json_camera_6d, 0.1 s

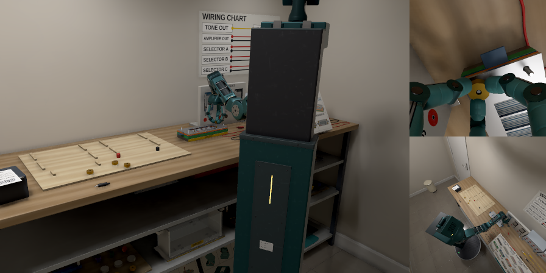R 62 -85 1799, -3 96 29, -25 28 -93, 16, tips 0 -16 150, 16 9 151, -13 8 150. Base. Camera 503, 2 -96 -29
{"arm": {"position": [0.062, -0.085, 1.799], "rotation": [0.969, 0.096, -0.229, -0.248, 0.276, -0.929], "gripper": 0.016, "thumb": [0.000, -0.016, 0.150], "index": [0.016, 0.009, 0.151], "middle": [-0.013, 0.008, 0.150]}, "base": [0.000, 0.000, 0.000]}

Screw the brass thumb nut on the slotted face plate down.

{"arm": {"position": [0.062, -0.086, 1.799], "rotation": [0.733, 0.211, -0.647, -0.680, 0.201, -0.705], "gripper": 0.002, "thumb": [0.000, -0.006, 0.145], "index": [0.001, 0.001, 0.143], "middle": [0.000, 0.000, 0.142]}, "base": [0.000, 0.000, 0.000]}
